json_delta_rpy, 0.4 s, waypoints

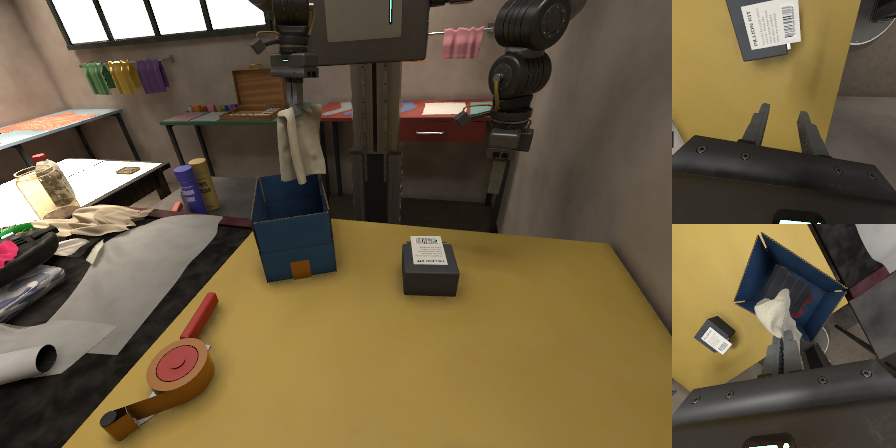R 443 -112 1191, 13 -6 -99, -43 -90 0, 3. L 507 340 1050, 0 0 -100, -97 25 0, 40. Base. Camera 1167 187 1366, -80 -25 -54, -25 97 -8

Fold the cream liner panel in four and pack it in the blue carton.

{"right": {"position": {"x": -9.7, "y": -24.5, "z": 0.4}, "rotation": {"roll": -0.2, "pitch": 0.3, "yaw": -15.0}, "grip": 0.01}, "left": {"position": {"x": 0.5, "y": -0.3, "z": -0.1}}, "base": {"forward": -0.2, "left": 0.0, "turn_left": 0.0}}
